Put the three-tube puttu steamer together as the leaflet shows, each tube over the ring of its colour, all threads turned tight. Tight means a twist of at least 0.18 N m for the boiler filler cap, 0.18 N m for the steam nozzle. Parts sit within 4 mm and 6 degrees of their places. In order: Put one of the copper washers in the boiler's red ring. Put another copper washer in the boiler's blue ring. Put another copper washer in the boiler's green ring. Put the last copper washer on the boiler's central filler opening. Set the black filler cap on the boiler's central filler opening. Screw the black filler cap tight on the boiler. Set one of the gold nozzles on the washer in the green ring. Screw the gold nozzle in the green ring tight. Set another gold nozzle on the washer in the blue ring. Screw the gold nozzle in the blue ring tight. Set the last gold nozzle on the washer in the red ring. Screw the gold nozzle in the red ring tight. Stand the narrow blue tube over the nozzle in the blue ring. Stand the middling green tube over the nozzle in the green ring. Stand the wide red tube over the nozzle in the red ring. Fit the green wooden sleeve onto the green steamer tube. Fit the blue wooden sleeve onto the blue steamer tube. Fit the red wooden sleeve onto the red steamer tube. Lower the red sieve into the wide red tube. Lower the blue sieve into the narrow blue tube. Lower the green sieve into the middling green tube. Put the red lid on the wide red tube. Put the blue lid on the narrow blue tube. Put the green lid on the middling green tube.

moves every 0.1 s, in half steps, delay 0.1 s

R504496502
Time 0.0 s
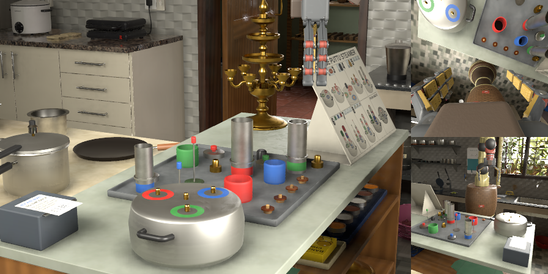C516 R550563599499600500509500600132e640442599

B501501496
B504502484
R501498503 B508504468
B512507454
B515508442
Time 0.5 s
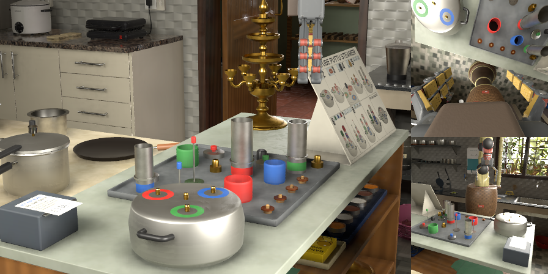C516 R548563607499600500515500599132e639442600

B517509433
B518509429
B518510429
B518509432
B516508439
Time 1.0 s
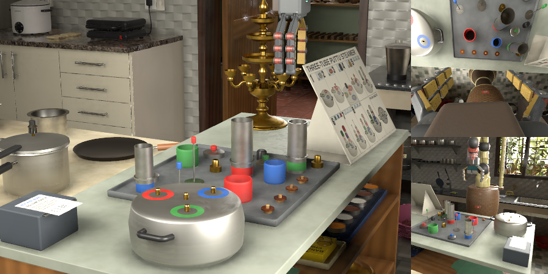C516 R544563635499600500539500592132e631442605

B513507450
B509505464
B505503479
hold
hold
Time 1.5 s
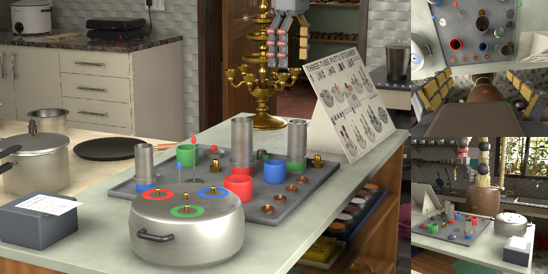C516 R545563651499600500552500585132e627441610

hold
hold
hold
R502514496500500500460
R505534489498498499460
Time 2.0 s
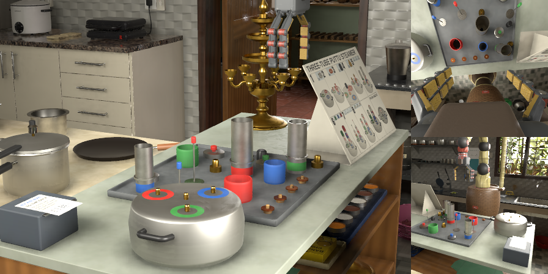C516 R545564651499600500552500586132e626442610

R504558480498496499460
R504576476500496500500
R504594476502496501500
R503600479499494502460
R503602484499494502460
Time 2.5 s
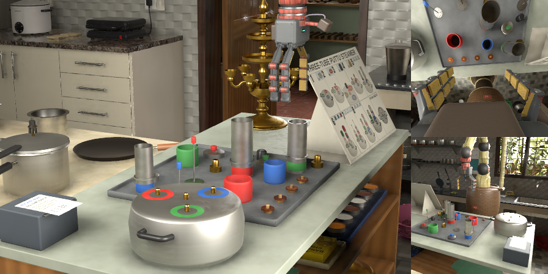C516 R545584645501600500549499587121e618446613

R505604489499496502460
R506606492501496503460
R504602495501496503460
R505592498499496502460
R504578500499496502463
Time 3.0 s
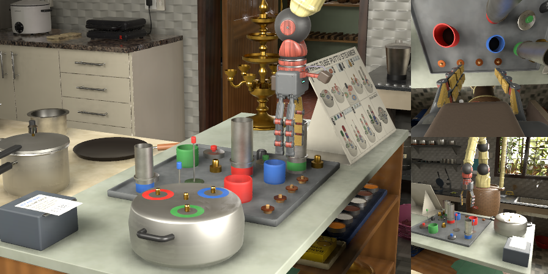C516 R545612643501600500545500589076e602457619

R504556500
R503534499
R502516501
R502506501
hold
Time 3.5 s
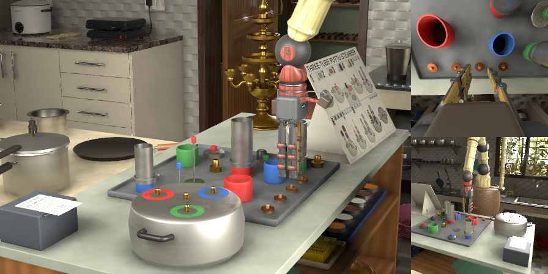C516 R545624642500600500544500590044e593465622

hold
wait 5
R505494502
hold
hold
hold
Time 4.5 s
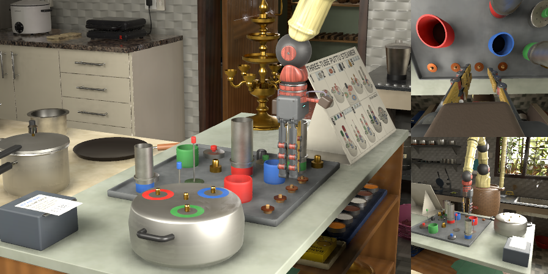C516 R546624643500600500544500590044e593465622

R504516502
R504534502
R504540500
R504532502
R504518500
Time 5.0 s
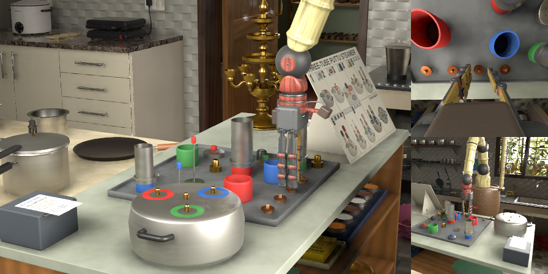C516 R546631643500600500544500590044e590469624

hold
hold
R502496501500500500475
hold
hold
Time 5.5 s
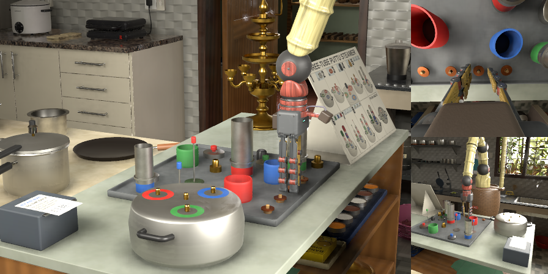C516 R546633643500600500544500590044e588470625

hold
hold
hold
hold
hold
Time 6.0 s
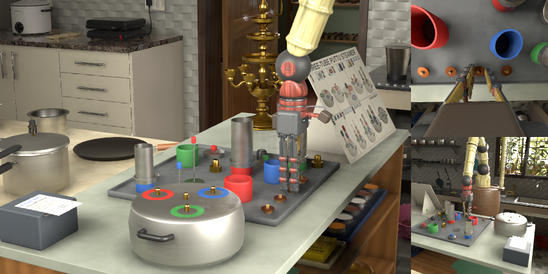C516 R546633643500600500544500590027e588470625

hold
hold
hold
hold
R504478502
R499458497
